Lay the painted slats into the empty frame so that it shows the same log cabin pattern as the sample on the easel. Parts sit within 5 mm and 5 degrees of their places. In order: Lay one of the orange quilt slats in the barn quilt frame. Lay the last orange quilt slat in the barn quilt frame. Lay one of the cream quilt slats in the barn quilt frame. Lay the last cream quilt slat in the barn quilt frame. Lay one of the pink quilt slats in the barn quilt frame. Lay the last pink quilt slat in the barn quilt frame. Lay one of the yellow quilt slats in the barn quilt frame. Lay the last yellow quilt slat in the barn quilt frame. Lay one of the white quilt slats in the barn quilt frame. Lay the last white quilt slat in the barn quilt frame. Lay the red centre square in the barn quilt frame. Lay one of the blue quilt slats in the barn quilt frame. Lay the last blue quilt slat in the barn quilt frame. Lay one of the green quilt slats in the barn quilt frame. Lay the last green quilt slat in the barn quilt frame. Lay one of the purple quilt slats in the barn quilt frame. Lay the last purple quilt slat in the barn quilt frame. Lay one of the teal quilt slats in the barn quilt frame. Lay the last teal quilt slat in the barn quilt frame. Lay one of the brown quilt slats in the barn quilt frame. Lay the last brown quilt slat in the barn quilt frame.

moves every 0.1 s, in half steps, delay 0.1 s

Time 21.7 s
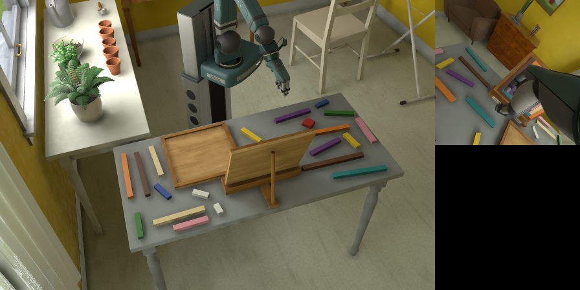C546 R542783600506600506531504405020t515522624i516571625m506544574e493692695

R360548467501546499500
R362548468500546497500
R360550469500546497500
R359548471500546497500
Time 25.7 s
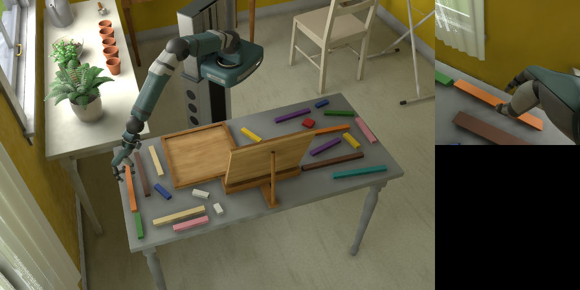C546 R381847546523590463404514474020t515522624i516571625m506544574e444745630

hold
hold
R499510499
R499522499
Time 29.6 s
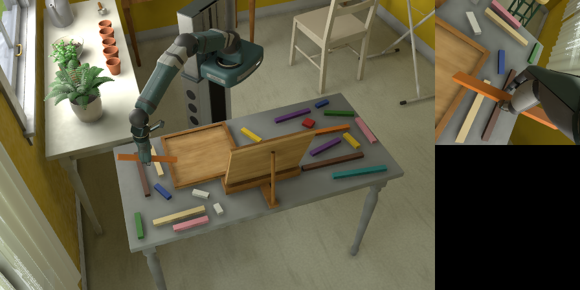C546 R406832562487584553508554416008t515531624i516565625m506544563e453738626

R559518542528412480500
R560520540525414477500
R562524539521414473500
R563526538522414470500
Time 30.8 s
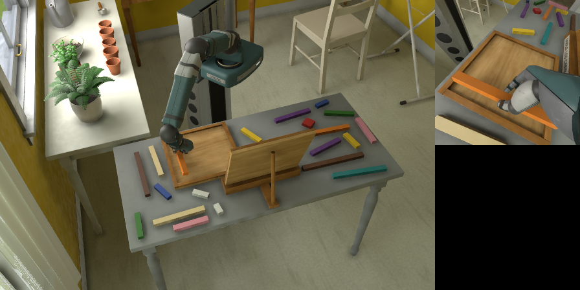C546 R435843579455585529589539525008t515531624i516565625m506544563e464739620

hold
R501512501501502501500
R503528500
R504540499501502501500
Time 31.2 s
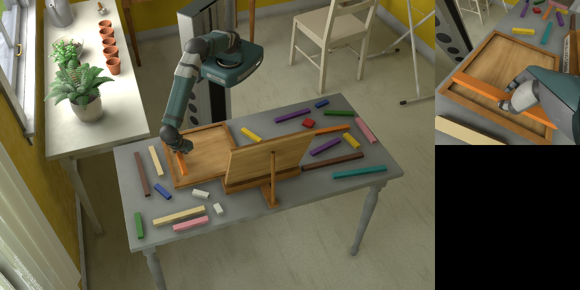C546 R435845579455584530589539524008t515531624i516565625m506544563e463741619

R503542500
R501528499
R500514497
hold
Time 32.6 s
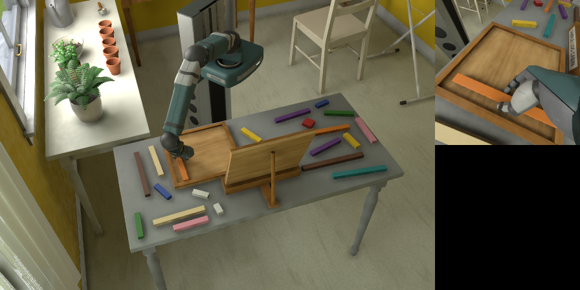C546 R434853578455584530589539524015t515526624i516569625m506544563e462746617

R488500495i499500500
R490500495m500500504
R496500498
hold
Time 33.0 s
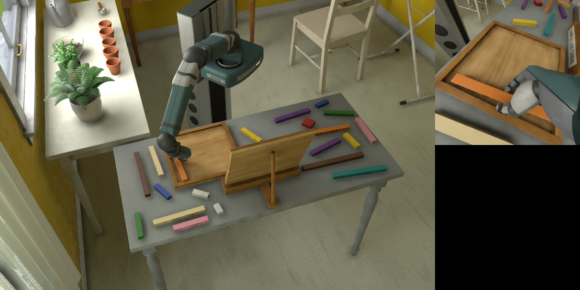C546 R432853577456584530589539523018t515524624i515570625m506544569e461748617

hold
hold
R504498502500498500500
R508496503m500500501
R507490502m500500502
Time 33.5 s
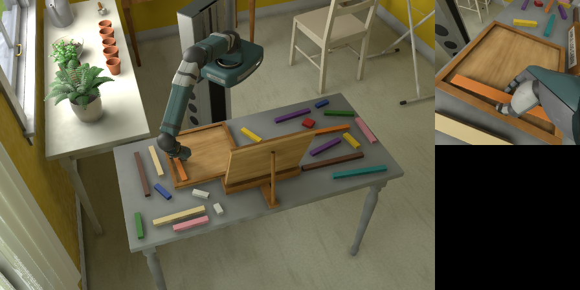C546 R432852578456585529589538524018t515523624i515570625m506544570e461747617

R503484500i500501500m500499503
R500470500m500500502
R501458499m500500502
R515456487501500501500m500501502
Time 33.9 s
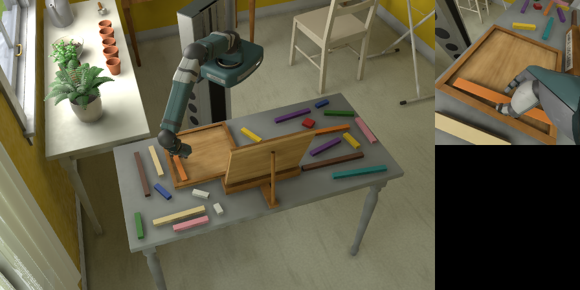C546 R433847578455585529589539524019t515523624i515571625m506543572e462744618

R530466473500498503500
R537494467501498504500
R534518469501500504500
R521518481500500503500
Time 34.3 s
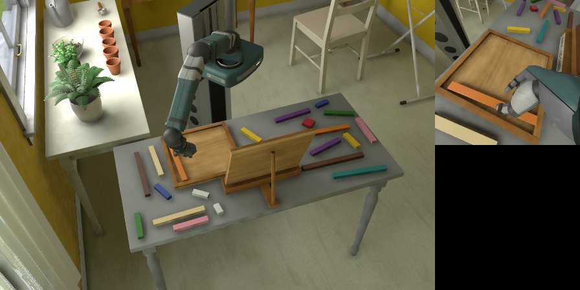C546 R439843572453583529588541525019t515523624i515571625m506544574e466742617

hold
hold
hold
R500508500
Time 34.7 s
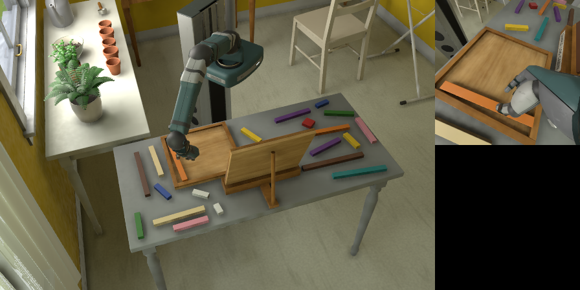C546 R441845570452583529587541525019t515523624i515571625m506544574e468744616

R500518500
R499528501
R499532501
R500526500
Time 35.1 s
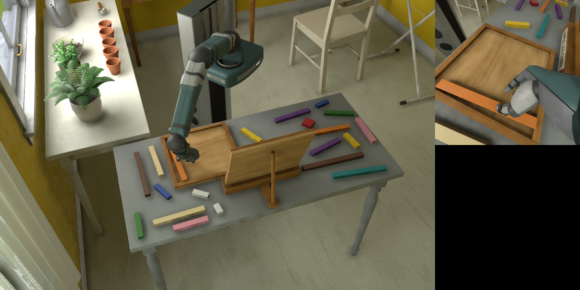C546 R441850570452583529588541525019t515523624i515571625m506544574e467748614

R500518500
R500510500
hold
hold
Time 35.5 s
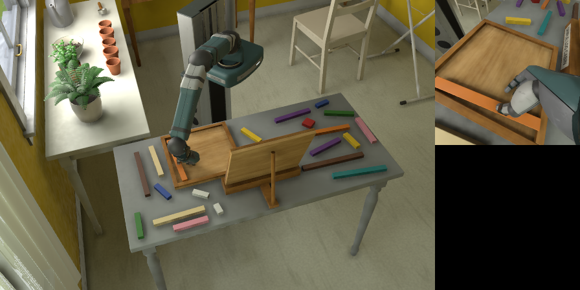C546 R441853570452583529587541525019t515523624i515571625m506544574e467749614

hold
R496500498i500499500
R490500498
R490500498499500499500
R490500498
R489500497
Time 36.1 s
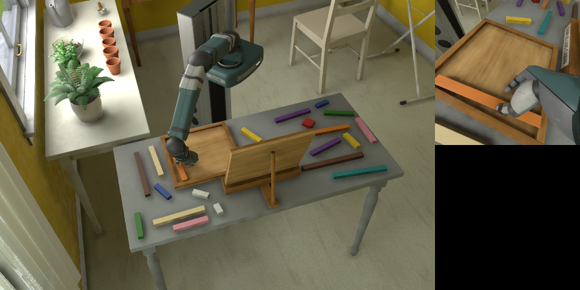C546 R439853570453583529588541525019t515523624i515571625m506544574e466750614

R489500497
R490500498499498499500
R492500497
R490500495
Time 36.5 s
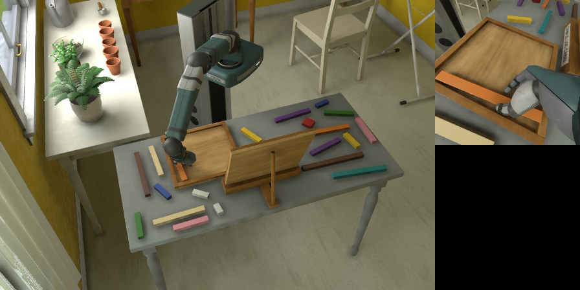C546 R436853569453584528588541525019t515523624i515570625m506544574e464752614

R489500497
R490500498
R494500500500500500500
hold
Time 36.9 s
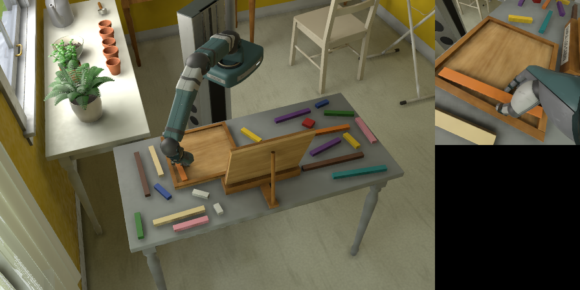C546 R434853569454584528588540525019t515523624i515571625m506544574e463753614

hold
R496500498
R490500495
R488500495499500499500
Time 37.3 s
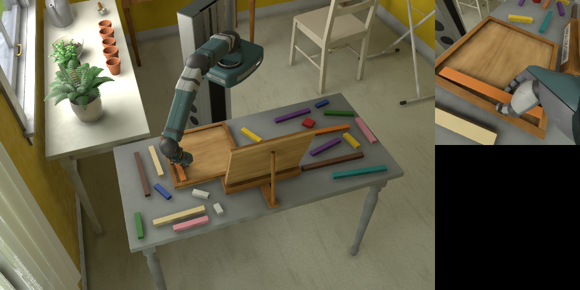C546 R433853568454584528588540525019t515523624i515571625m506544574e463753614

R488500495
R489500497
R492500497
R493500498
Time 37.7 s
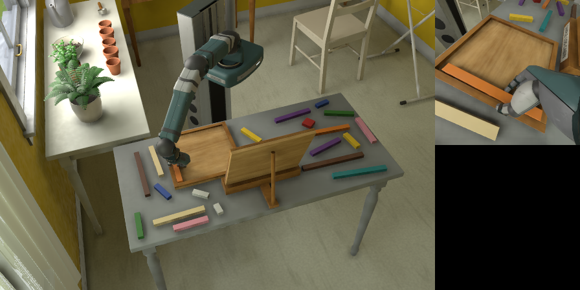C546 R430853567454585527588540525019t515523624i515571625m506544574e461756614

R495500497
Ri500499500
hold
hold
R503500500500498500500t500498500
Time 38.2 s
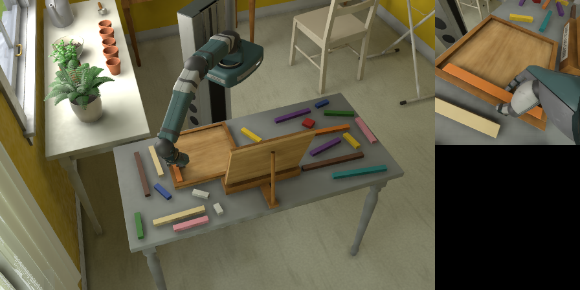C546 R430853567454585527588539525020t515523624i515573626m506544574e461757614

R507498502
R507492502
R504484499
R506470500i500501500
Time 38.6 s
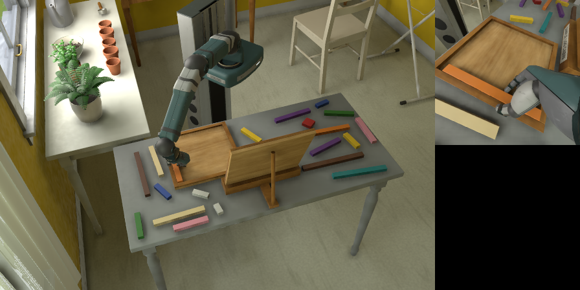C546 R431851567454585527588539526021t515522624i515571626m506544574e462755614

R511458503500502503500i500501500
R536452511497510508500
R567452518493518517500
R599464527489524521500
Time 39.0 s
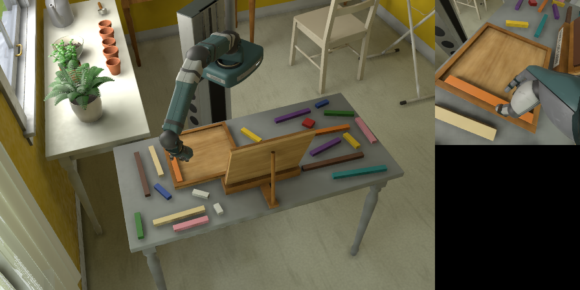C546 R439841569451582528587546518021t515522624i515572626m506544574e468740617

R618478534487530522500
R627488537485532522500
R628494538482534519500
R625496538481532514500
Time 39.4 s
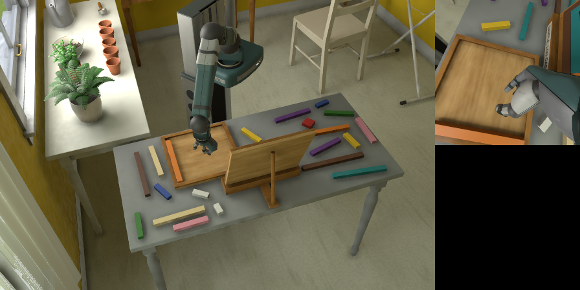C546 R467838577445577531579560492021t515522624i515572626m506544574e484721625

R624496540478532511500
R622496538478532509500
R624498537479530503500
R627500537477530499500
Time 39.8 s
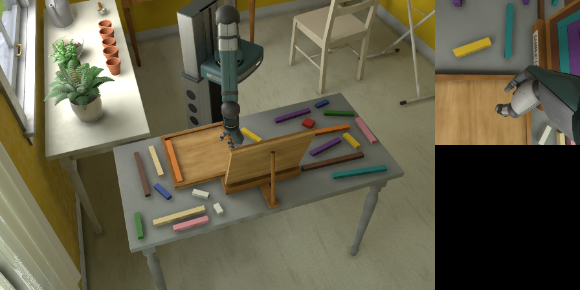C546 R496837586447579531570561464021t515522624i515572626m506544574e498711635

R627498537478530496500
R630498537479528492500
R631500536478528487500
R632504537480528483500
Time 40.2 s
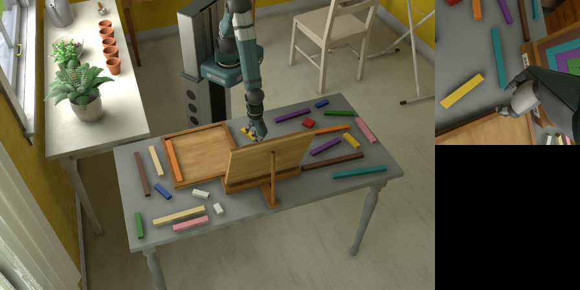C546 R524837594458587527563549440021t515522624i515572626m506544574e510706644

R632504540483528481500
R634506539487528477500
R634508539489528472500
R632510540490528471500
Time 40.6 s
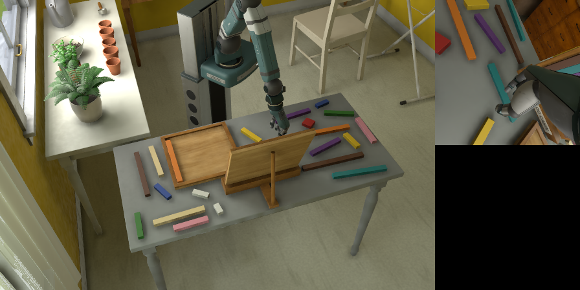C546 R552838602479595524555532423021t515522624i515572626m506544574e520705650

R632512540493528468500
R632516540498528464500
R631520539501528462500
R631522539504528462500
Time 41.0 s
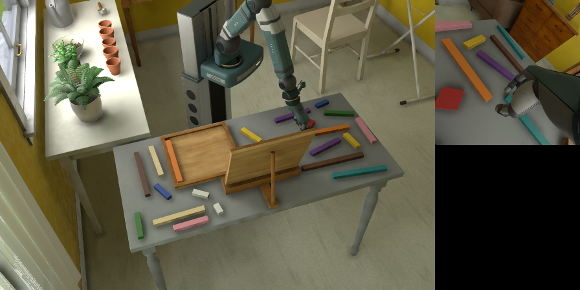C546 R580842610508597524544518412021t515522624i515572626m506544574e531709652

R625524538508528461500
R604522533508524466500
R578520524506516473500
R545522514505508485500
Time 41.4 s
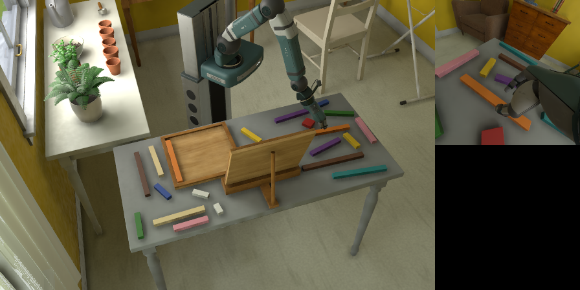C546 R603846617534590525532514406021t515522624i515572626m506544574e543716653

R517528504
R504536499
R501542499499500499500
R500538500
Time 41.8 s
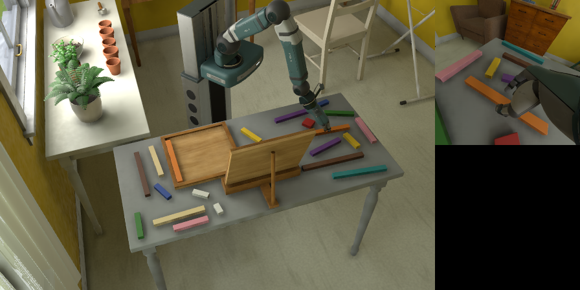C546 R606853618537589525531514406021t515522624i515572626m506544574e548722650

R500528500
R500514500
hold
hold
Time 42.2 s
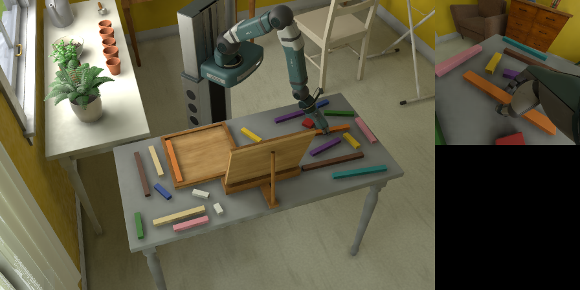C546 R606857618537589525532514406021t515522624i515572626m506544574e550725649

R497500497t501505500i500495500
R496502496500502500500
Rt500504500i500494500
Rt500504500i500494500
Ri500494500
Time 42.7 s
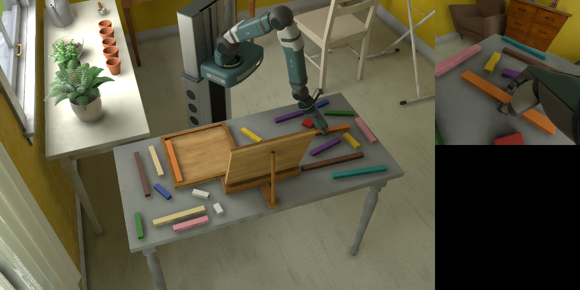C546 R605858617537589525531514406014t515526624i516567626m506544574e550725648

Rt500503500i500494500
Rt500501500i500497499
Rt500506499i501493498m500500499
Rt501511497i502489496m500500497
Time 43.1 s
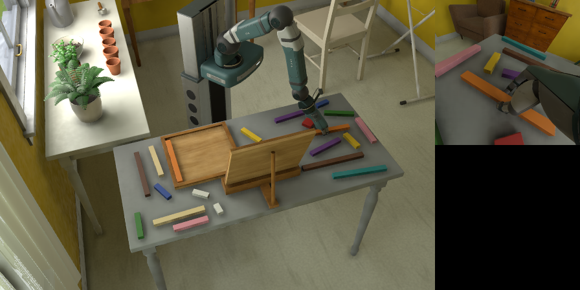C546 R605858617537589525531514406012t515527625i515563626m506544574e550725648

Rt501514496i502487496
R500494500t501514496i502487496m500500497
R500486500m500500497
R500474500m500500497
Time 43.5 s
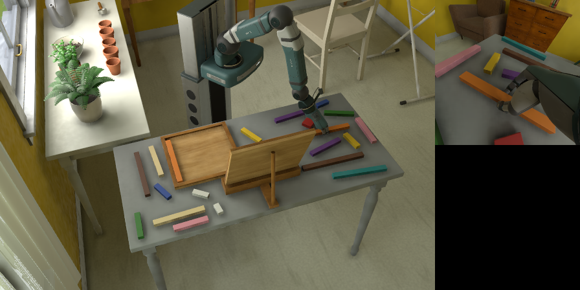C546 R605857617537589525531514406010t515529624i516563625m506544571e550725648

R496460498503502500500i502486496m500500497
R481444493506510500500
R458434486510520499500m500500497
R429434475517534498500
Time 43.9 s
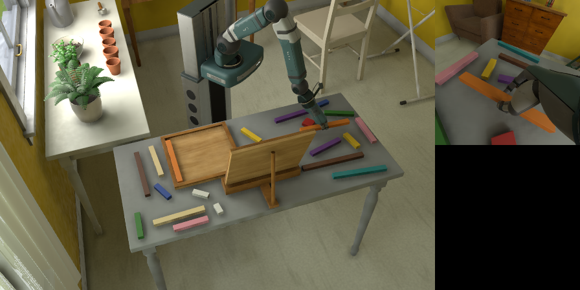C546 R601845616540588526523517404009t515529624i516563626m507544567e541715652

R403442466523548498500
R387452461527558497500m500500497
R381464459527562497500
R376474458527566497500
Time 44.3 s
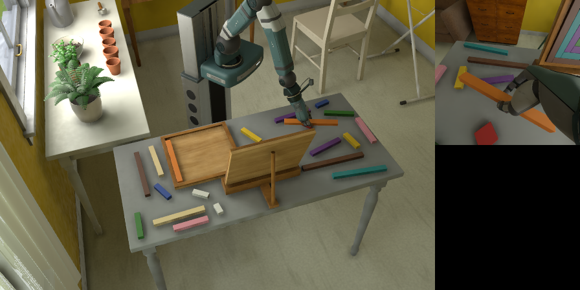C546 R578834608552582523484535408010t515529624i516563626m507544564e525704655

R372478456526570496500
R371482457526572496500
R371486457526572496500
R371492457524574494500
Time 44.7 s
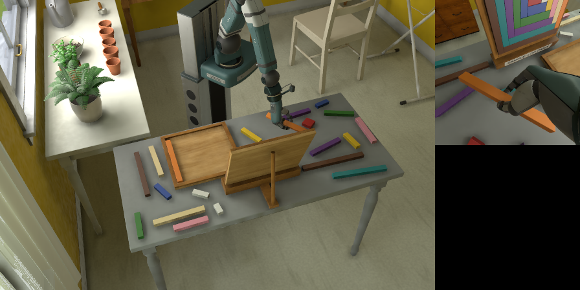C546 R552829599564577507443553437009t515529624i516563626m507544563e512700657

R368494457522576494500
R368494457522576494500
R371496457522576494500
R371500460520574495500
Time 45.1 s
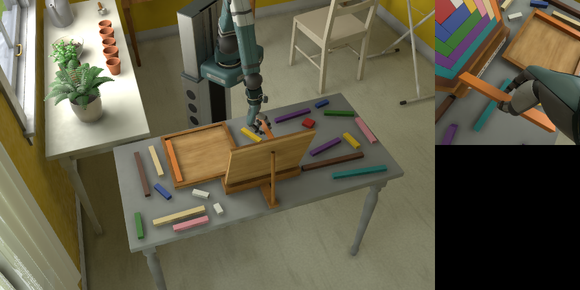C546 R529828590565574485424562480009t515529624i516563626m507544563e505699656

R372502459519574494500
R372502459519574494500
R374504457519574494500
R376506458517572495500
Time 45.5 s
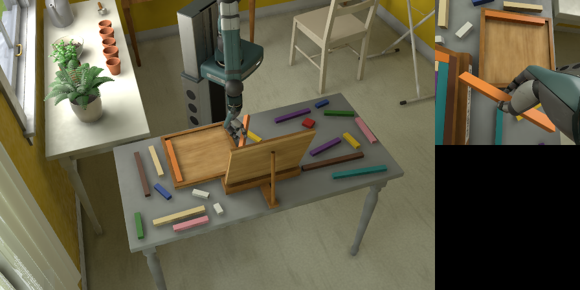C546 R502828581553576462430564531009t515529624i516563626m507544563e497700651

R378508459517570495500
R379510458519570497500
R386512457517566498500
R407510465514554498500
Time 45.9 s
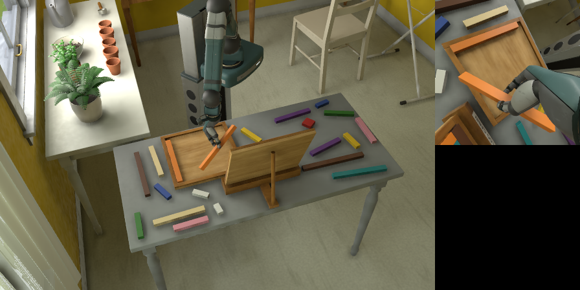C546 R472830570528582450464558573009t515529624i516563626m507544563e484709639

R434508474510540499500
R465504485506522500500
R490502495
hold
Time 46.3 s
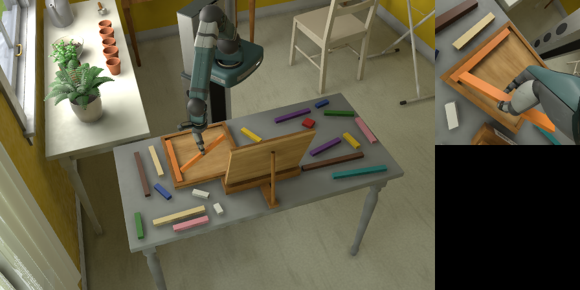C546 R462831567519584450479553582009t515529624i516563626m507544563e480713635

R501500499499500501500
hold
R500502500
R501512501
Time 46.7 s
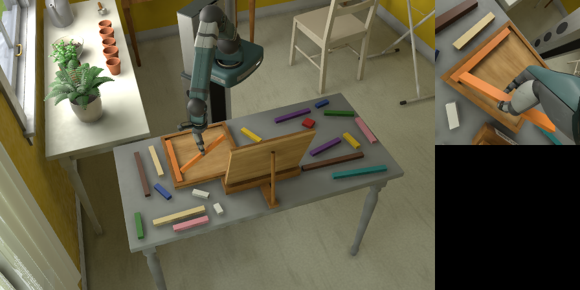C546 R462831566519584449479554581009t515529624i516563626m507544563e480713635

R504524502
R504538502
R504546499
R509544498
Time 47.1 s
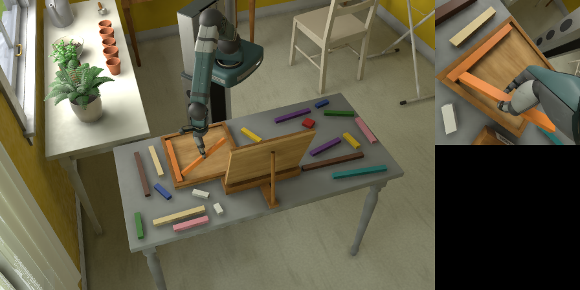C546 R463839566519584449479554581009t515529624i516563626m507544563e479717631

R512540495499500501500
R512536492t503512497m500501499
R512536489
R509534486
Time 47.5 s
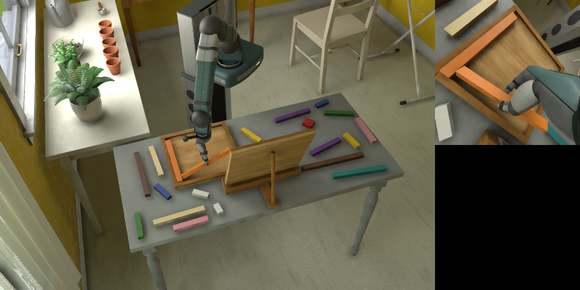C546 R465847565519584449478554581010t515529624i516562626m507545563e480720627

R506530486
R503520492
R499510496
hold
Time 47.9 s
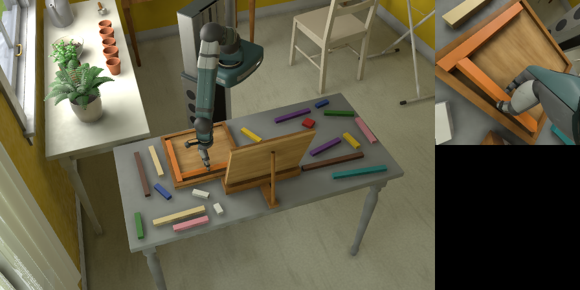C546 R467853563519584449478554581010t516529624i516562626m507545562e480725623

R499500499
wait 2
Rt501510498i501490497
R497496500500498500500t500503499i500497499
Rt500499500i500501500
